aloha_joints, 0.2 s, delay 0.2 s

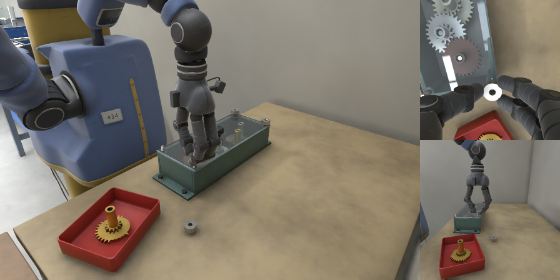R joints 151 26 -126 120 -60 44 -169, 592 -100 938, 0 0 -100, 97 -22 0, 17, tips 0 -20 176, 15 19 178, -15 21 178. Torso joints 353. Base. Camera 1000 -501 1283, -58 65 -48, 74 67 0
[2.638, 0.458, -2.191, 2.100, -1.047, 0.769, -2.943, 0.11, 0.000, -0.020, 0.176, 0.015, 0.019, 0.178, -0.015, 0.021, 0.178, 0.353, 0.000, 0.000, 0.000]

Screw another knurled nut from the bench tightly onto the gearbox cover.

[2.635, 0.459, -2.189, 2.103, -1.045, 0.765, -2.938, 0.01, 0.000, -0.013, 0.174, 0.015, 0.013, 0.176, -0.015, 0.016, 0.177, 0.353, 0.000, 0.000, 0.000]
